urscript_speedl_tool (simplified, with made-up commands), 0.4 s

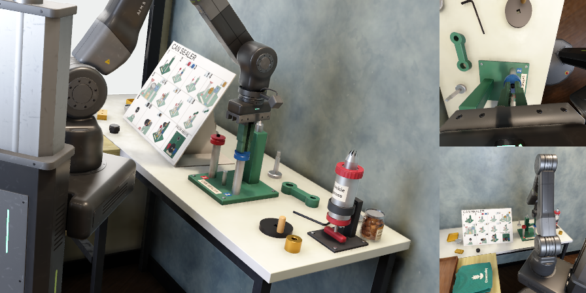R 132 498 1467, 0 100 0, -74 0 -67, 9. Base. Camera 642, 5 33 94, 99 -14 0

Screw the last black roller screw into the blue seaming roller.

speedl(in_tool([0.000, 0.000, 0.000, 0.01, 0.01, 2.13]), a=5)
rq_move(255)
set_base([0.000, 0.000, 0.000])
